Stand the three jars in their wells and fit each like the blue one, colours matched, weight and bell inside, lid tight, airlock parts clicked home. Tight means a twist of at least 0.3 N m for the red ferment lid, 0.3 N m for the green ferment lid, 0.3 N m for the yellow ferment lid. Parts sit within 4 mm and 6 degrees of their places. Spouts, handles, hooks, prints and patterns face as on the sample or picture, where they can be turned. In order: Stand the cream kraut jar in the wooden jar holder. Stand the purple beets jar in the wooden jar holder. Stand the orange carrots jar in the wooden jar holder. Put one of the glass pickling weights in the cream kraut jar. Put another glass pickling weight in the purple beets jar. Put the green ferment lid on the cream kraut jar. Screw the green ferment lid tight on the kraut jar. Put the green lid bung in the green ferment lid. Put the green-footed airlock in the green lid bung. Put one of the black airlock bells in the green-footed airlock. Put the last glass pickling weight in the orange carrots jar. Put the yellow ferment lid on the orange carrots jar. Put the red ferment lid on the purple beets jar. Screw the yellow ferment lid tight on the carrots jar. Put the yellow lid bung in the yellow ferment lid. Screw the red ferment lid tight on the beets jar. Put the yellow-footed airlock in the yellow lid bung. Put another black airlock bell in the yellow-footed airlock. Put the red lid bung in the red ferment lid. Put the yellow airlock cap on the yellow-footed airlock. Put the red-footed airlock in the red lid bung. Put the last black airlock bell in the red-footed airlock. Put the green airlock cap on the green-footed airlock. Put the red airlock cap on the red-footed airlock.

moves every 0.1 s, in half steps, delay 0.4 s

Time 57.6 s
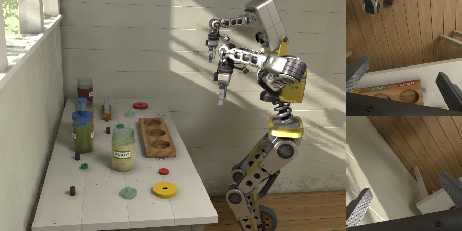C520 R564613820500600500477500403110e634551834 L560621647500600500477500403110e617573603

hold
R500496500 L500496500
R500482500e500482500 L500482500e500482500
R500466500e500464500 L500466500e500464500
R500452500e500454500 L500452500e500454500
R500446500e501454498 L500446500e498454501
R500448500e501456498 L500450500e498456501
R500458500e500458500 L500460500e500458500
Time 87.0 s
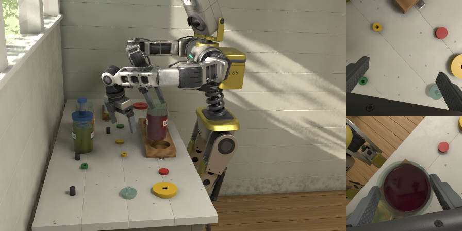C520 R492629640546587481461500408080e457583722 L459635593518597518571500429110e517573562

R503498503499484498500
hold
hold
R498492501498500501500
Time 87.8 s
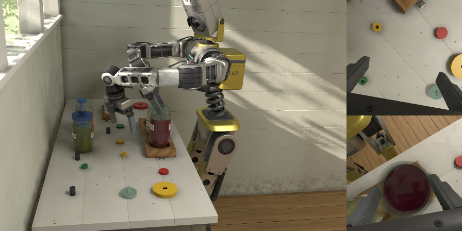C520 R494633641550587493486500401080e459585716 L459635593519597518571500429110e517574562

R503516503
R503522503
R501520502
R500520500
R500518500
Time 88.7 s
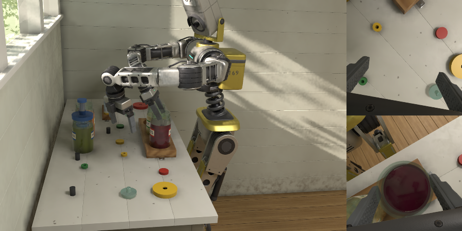C520 R495641641549587493486500401080e459589717 L459635593519597518571500429110e517574562

hold
hold
R500502500500500500530 L492498515500492500500
L485498531502482499500
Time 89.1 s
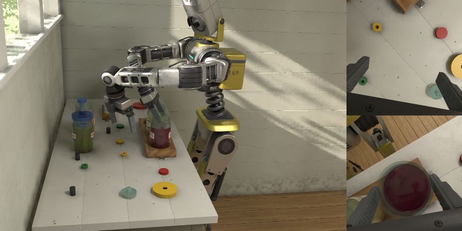C520 R495643641549587493486500401080e459591716 L459635593518597518571500429110e517573562

L480496551502472499500
R501500502 L478494566502466499500
R501488502 L476490575500464500500
R500474500 L476488581500464500500
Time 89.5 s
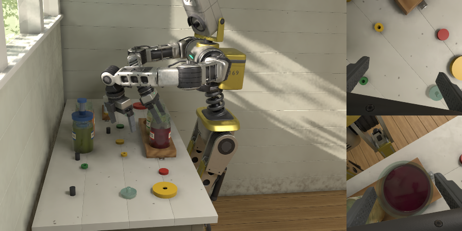C520 R495643641550586493486500401110e459591716 L457635596517596520575500434110e516573563

R500466500 L475486583500464500500e467484523
R501464504 L475486585500464500500e462480529
R499466521502502506500 L471486586500464500500
R500468539503506510500 L467488587500464500500
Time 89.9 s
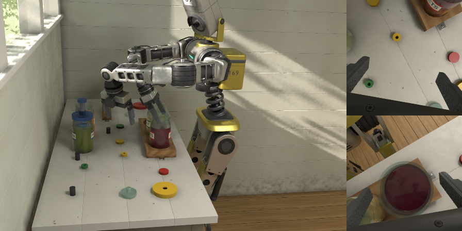C520 R495640641550587493486500401110e459589716 L452633611512596524589500455110e510573566

R498466563502508514500 L462486589502464499500
R496460578502510514500 L455486589504464501500
R492456587503508512500 L449488588504464501500
R488456588504506507500 L445490587506464500500e453490562
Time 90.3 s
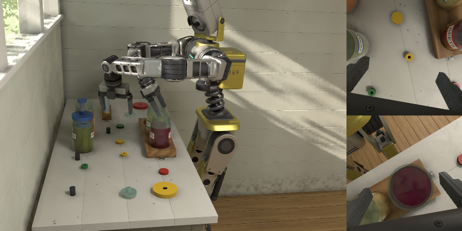C520 R495633645546588493485500401110e458584720 L446631630505596526598500480110e501569573

R484460589502502501500 L437492583509466502500e454494566
R481462590499498498500 L429494577511466503500e459500565
R474462590498494494500 L424500572513466503500
R472464588499492490500e520496590 L420504565514466505500
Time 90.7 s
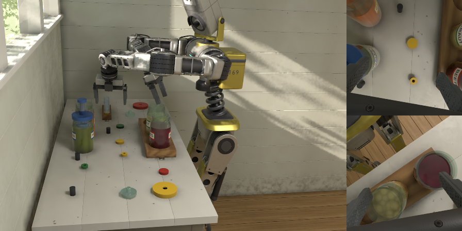C520 R493624663538592491478500402110e455576737 L436628649498596529600500507110e490567585

R469470585500492485500e524500583 L418510559514468507500
R470476581498490486500 L421516552514468507500
R476482564499492488500 L429522544514468507500
R484488548500494492500 L438524537512468507500
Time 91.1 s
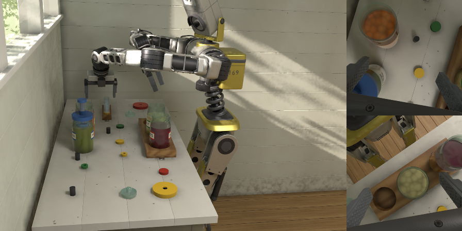C520 R488616682541591492481499402110e458575758 L420628664488593536595500531110e482569600

R494496524 L456524528508474506500
R498498507 L474520519503482505500
R500500500 L488512507501490504500
hold
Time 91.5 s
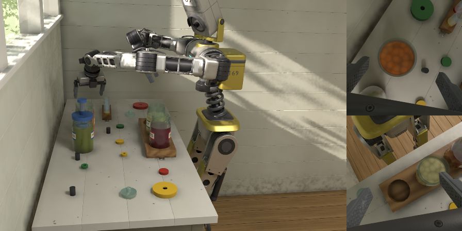C520 R483612696549587493486500401110e463576771 L404632675476588541585499553110e477575612

hold
hold
hold
L501520498
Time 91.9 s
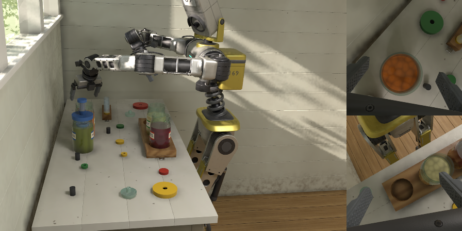C520 R483612697549587494487500401110e463576771 L401635677470587540580500560110e477577616

L501542498
L501552498
L500544500
L501528502
L500514500
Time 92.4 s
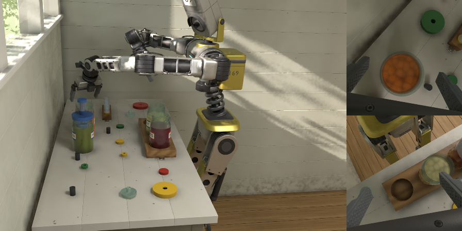C520 R483612697549587494487500401110e463576771 L401639677470587540580500560110e477579615

hold
hold
L500500500500500500460
L500500500500500500460
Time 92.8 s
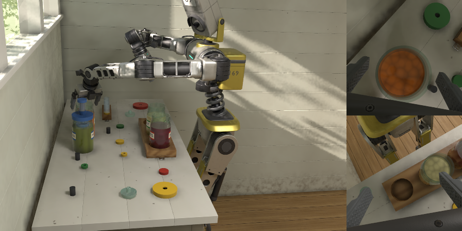C520 R483612697549587494487500401110e463576771 L401646677470587540580500560110e476583616

L500500500500500500460
L500500500500500500490
L500500500500500500490
L500500500500500500490
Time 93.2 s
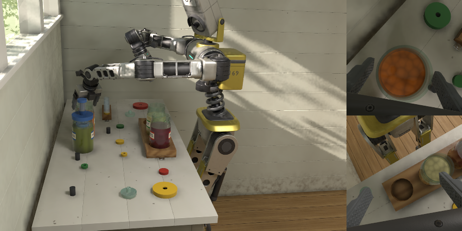C520 R483612697549587494487500401110e463576771 L401646677470587540580500560081e476583616

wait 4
R502520514501504504460 L500488500
R502542532501508510460 L502472499500502500500
R507560550501508512460 L511452501500508500500
R512572559503508512476 L524434506502516501500
R513578565503508510500e551520565 L556430508502524501500
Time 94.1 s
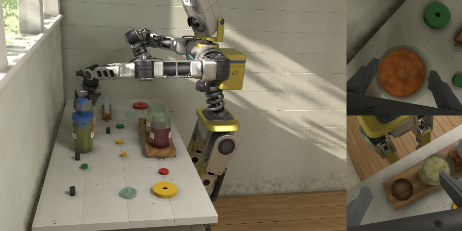C520 R482613698549587493486500401095e464577772 L401646677470587540580500560082e477583616

R514576567503508510500 L580434512502528501500
R515574571503506510500 L599446521502528501500
R515574573502508508500 L607460527502524501500e517460456
R515572573502508508500 L610472533500520500500e516464467
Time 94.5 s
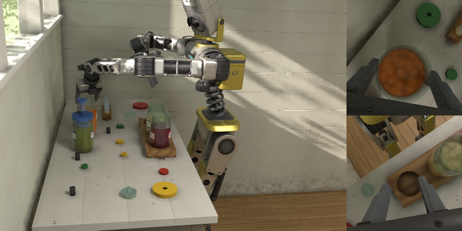C520 R484628710541591492480500402046e473582786 L407636678475587543586500551082e478577611

R517572572502508508500 L609480537500516500500e515464477
R517572572502510508500 L608488541502514499500e511472487
R516570574502512508500 L606492542502510499500e508470498
R515568573505512509500 L605498544e503468512
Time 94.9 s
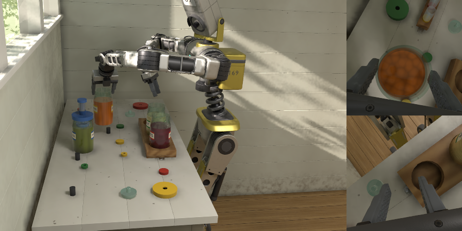C520 R487644725535593491474500403046e488585799 L429628683483587546594500534082e482569601

R514564569505512509500 L604504547502504499500e500466523
R513552555504510507500 L602508549502502499500
R508538537502508506500 L598510550
R503520520501504504500 L590510549
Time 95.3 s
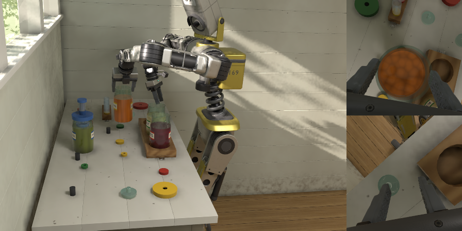C520 R490659741529595490466500406046e505585808 L451628692486587547596500528082e483562600

L577508541
L558506530500502500500
L541502520500504500500
L521498509
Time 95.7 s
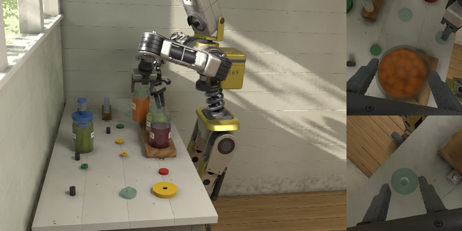C520 R492668749524596489461500408046e512583810 L472631703486587548596500527082e482556610

L509494502
hold
hold
R501520498 L500504500
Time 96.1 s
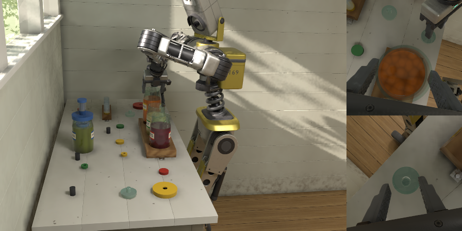C520 R492668749524596490461500408046e512583810 L481633708488587548597500525082e480556616

R503538497 L501516502e496512509
R503544497 L500522500e496514509
R502540499 L500520500e497510505
R500526500 L501520498e497512505
R500512500500502500460 L504518499e495518505
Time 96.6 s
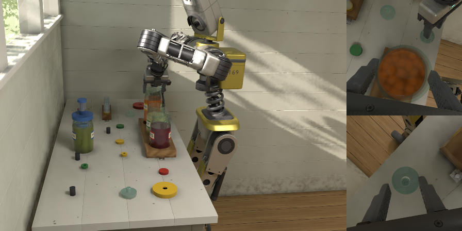C520 R492671749524596490461500408046e510584810 L481634708487587548597500525082e480557617

R500504500501502502460 L501516498e497514503
R500502500501500502469 L501512498e499508502
L501504498e499506498
Le500502500
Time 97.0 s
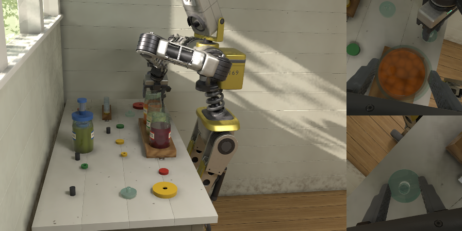C520 R492678749524596490461500408045e507586809 L481640709487587548597500525082e479560618

hold
hold
hold
hold
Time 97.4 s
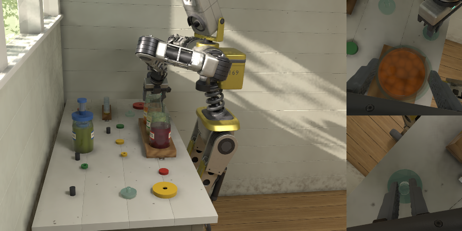C520 R492678749524597489461500408017e508586809 L481643709487587548597500525082e478562618

R500488500 L500502500500500500528
R500472500
R494452502
R486436502500498500500
R475418500 L500488500
R468406498499496498500 L500474500e505478497
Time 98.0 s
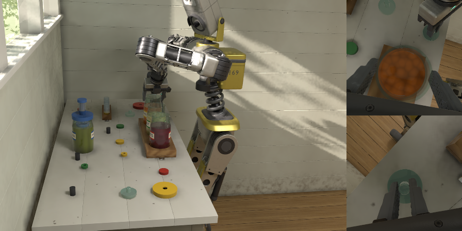C520 R492676749523597490461500408017e509585809 L481643709487587548597500525110e478562619

R464400489499496498500 L500466500e509468494
R466400480500496500500 L501464496500500500460e510472489
R468404467502496499500 L497464474500502500460e515470465
R471408454500496500500 L491462451502506499460
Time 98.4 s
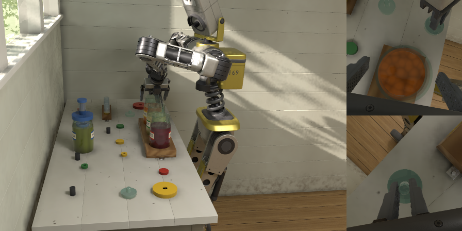C520 R488661749523597490462500408017e513582811 L481641709487587548597500525110e479560618

R475416438 L480458427508514500476
R482426424500498500500 L472456412513522503500
R491440411 L466462405518528504500
R497454404 L466472404519532501500
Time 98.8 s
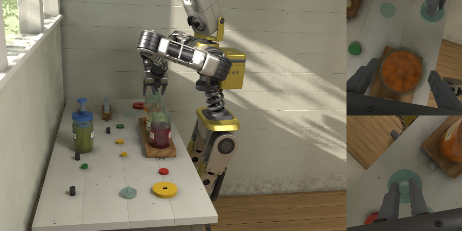C520 R481641744524597491465500407017e506581808 L481633705488587549597500524070e482554611

R504468400499502498500 L468484397519530501500
R511480396 L472494394516526500500
R517492394498504501500 L477504392511520501500
R519502393e430478407 L479510392506516500500
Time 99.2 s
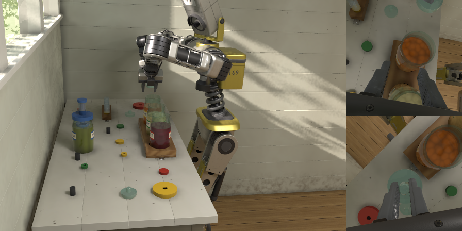C520 R478626727524597492466500406017e486580798 L475625687495581559600500508046e493562583

R522510395498504501500 L483518391
R522516397500504500500 L485522390500506500500
R523524401500504500500 L489526389496502501500
R523528407 L491530390494498502500e553508475
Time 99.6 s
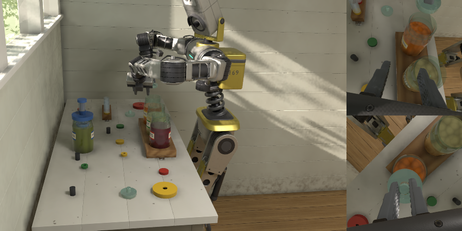C520 R481623705524597491464500407017e468578779 L469624664506574567600500491046e508575567

R517528425498502501500 L495534389490494501500e552502478
R511524447 L495534389488492501500e545500484
R503512474 L498536391488490501500
R500504492 L498540391486490502500
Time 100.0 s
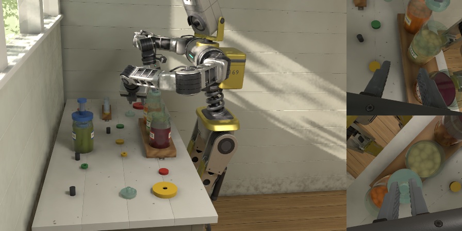C520 R486626683524597491462501408017e458579756 L466629640508574566599500488046e521579560

L500542390484488500500
L502542392483486498500
L504544391481484499500
L504546391481482499500
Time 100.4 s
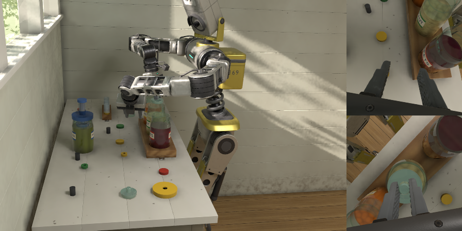C520 R488630674524597490461500408017e456580749 L466637616503579561600500495046e531580556

L504546391481482499500
L504548391481482499500
L506550393479482497500
L506550393479482497500e498500499
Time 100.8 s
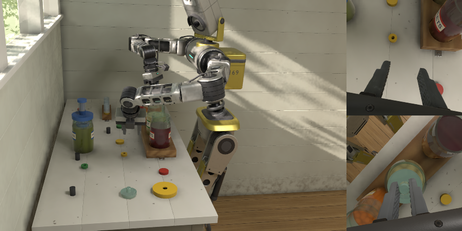C520 R488630674524597490461500408017e456581749 L466646593498586550600500505046e538581555

L505552395481482497500
L503552402482484496500
L502546423487490497500
L500534446491494498500
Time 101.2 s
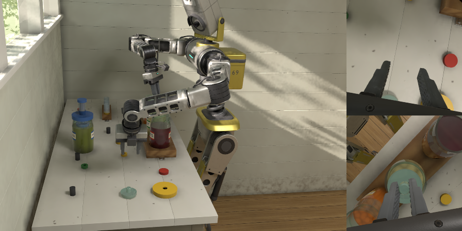C520 R488630674524597490461500408017e456581749 L468656570493593537598500519046e540582555

L499518471
hold
L500500500
hold
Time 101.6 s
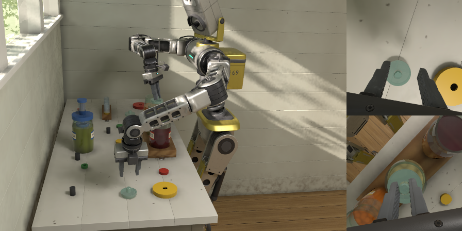C520 R488630674524597490461500408017e456581749 L469666551492596526596500528046e536585556

L500500500
hold
R500508500 L500510500
R501524502 L500528500
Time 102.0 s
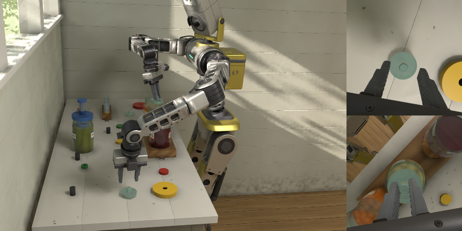C520 R488630674524597490461500408017e456581749 L469668549492597525596500529046e535585556

R501536502 L500540500
R500540500 L500542500
R500542500 L501534502
R500542500e501514502 L500520500
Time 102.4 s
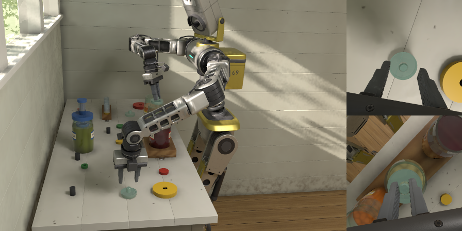C520 R488633674523597490461500408017e456582749 L469671549492597525596500529046e534586556

R500536500 L498506501500500500460
R500528500 L500502500500500500460
R500520500500500500510 L500500500500500500460
L500500500500500500483
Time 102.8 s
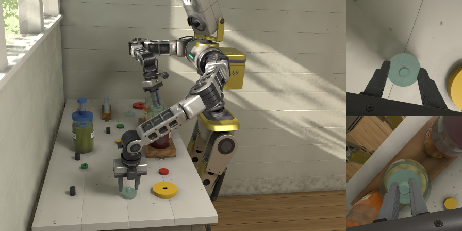C520 R488642674524597490461500408017e456586749 L469678549492597525596500529046e532589557

hold
hold
hold
hold
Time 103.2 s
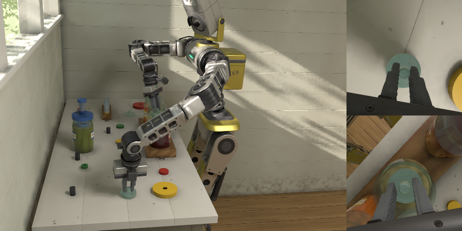C520 R488646674524597490461500408027e457588749 L468678549493597525596500529017e531589557

R500480500 L500488500
R500462500 L501472502500502500500
R502450499 L505454509500510500500
R499452502500502500540 L508442523500520500500
R486464508500510500540 L516432543500524500500
R471476516499518498540 L521426565500526500500
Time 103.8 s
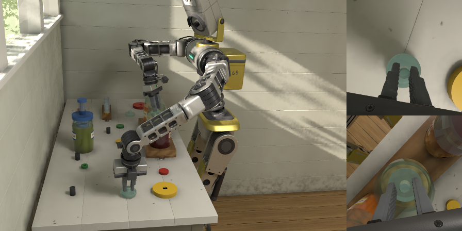C520 R488642674523597490461500408027e456586749 L468675549493597525596500529017e533588557

R455480525500528500540 L525426576500526500500
R440482531500534500539 L526432582500524500500
R428486534500536500500 L529438583502522499500
R425490537500536500500 L527442586501522498500
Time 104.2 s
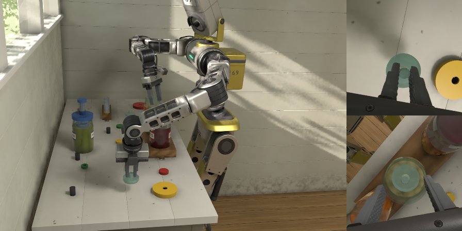C520 R485634675523597488455500411071e457582753 L472662557496597525599500512017e540583555

R421498538501536502500 L528444588501522498500e512488499
R420506540502536501500 L527446592502522499500e504488501
R420516540502538499500 L527448592502522499500e499490502
R422522542500538500500 L527452592500522500500e488492503
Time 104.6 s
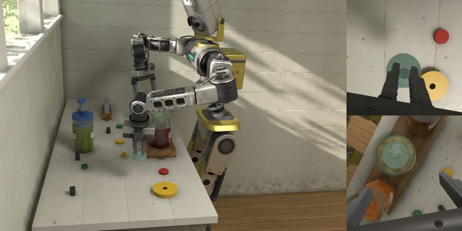C520 R471631682519597483433500425110e460581764 L477648575501597525600500495017e547581554

R424526541500536500500 L525454595500522500500e478490502
R426530541501536502500 L525456595502524499500e464484505
R428532540501536502500 L525458595502526499500
R430534539500536500500 L524464597502528499500
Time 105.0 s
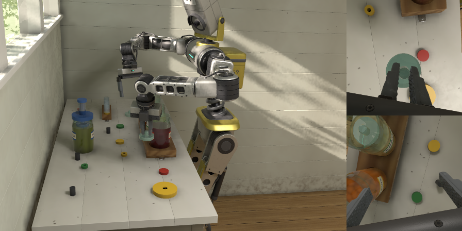C520 R454634691514597479415500447110e464581773 L483637595505597525598500479017e547578554

R434536538500538500500 L524474599501532498500
R434540540501538502500 L522484598501534498500
R436540540501536502500 L521500594500536500500
R436540538500536500500 L519514586500534500500
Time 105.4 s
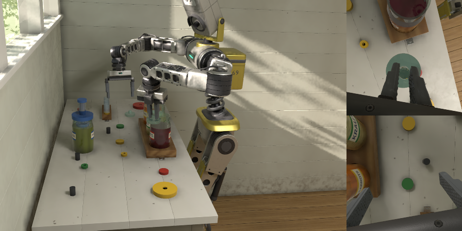C520 R438640700508597476404501471110e467584777 L488628615510597523592500461017e538575555

R438540537500536500500 L516520566502528499500e430494533
R439540537501536502500 L510520547502520501500e453494525
R442538538501536502500 L507512525502510501500
R440538539500538500500
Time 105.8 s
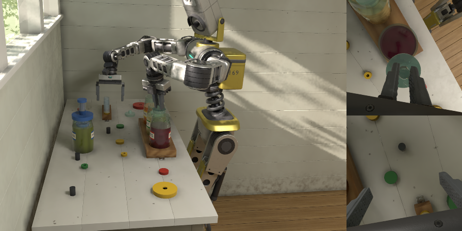C520 R424649708501597475400501498110e468588778 L493628635516597519579499439017e519572561

R439538537498538501500 L500500500
R441538536499536502500
R442538538501536502500
R440538539501536502500
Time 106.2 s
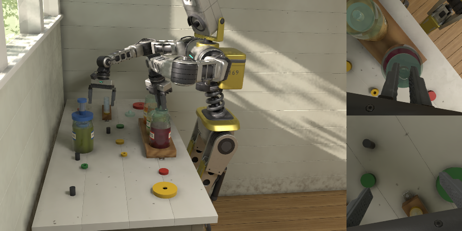C520 R411657716494597476403501525110e467591777 L495630642518597519573500432017e513571565

R440536539500536500500
R442532538500534500500
R452524529501528502500
R466518521501520502500
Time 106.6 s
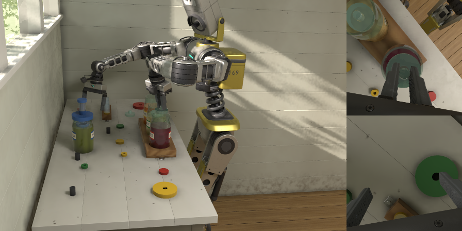C520 R398666724487597478414500550110e466595772 L494630641518597519573500432017e513571565

R480510511
R493502504500504500500
hold
hold
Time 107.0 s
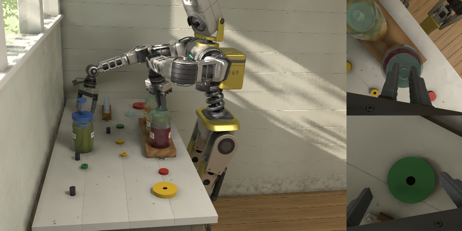C520 R388671731483597481426500567110e463598765 L494630641518597519573500432017e513571565

R500518500 L498516501
R502538499 L498532501
R501546498 L498540499
R500540500 L500540500
